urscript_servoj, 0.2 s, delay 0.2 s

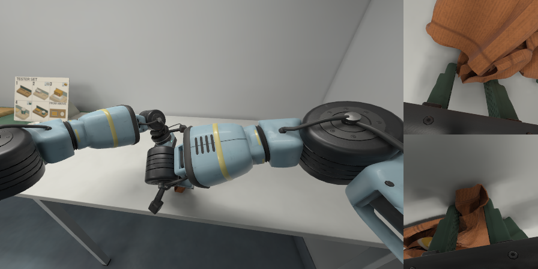R joints 139 -4 -110 87 -105 76 -73, 561 66 816, 49 -9 -87, 21 98 1, 31. L joints 133 20 -109 61 -59 68 -56, 661 101 815, 0 -34 -94, -100 0 0, 37. Torso joints 286. Base. Head 0 31. Camera 240 0 1209, 85 0 -52, 0 -100 0
servoj([2.4248, -0.0639, -1.9274, 1.5220, -1.8262, 1.3247, -1.2800]) # right
rq_move(183) # right
servoj([2.3163, 0.3420, -1.9004, 1.0574, -1.0244, 1.1891, -0.9794]) # left
rq_move(170) # left
set_torso([0.286])
set_base([0.000, 0.000, 0.0000])
set_head([0.0000, 0.5470])

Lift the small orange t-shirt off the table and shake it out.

servoj([2.4244, -0.0641, -1.9275, 1.5208, -1.8260, 1.3242, -1.2811]) # right
rq_move(206) # right
servoj([2.3167, 0.3466, -1.9024, 1.0687, -1.0315, 1.1768, -0.9753]) # left
rq_move(193) # left
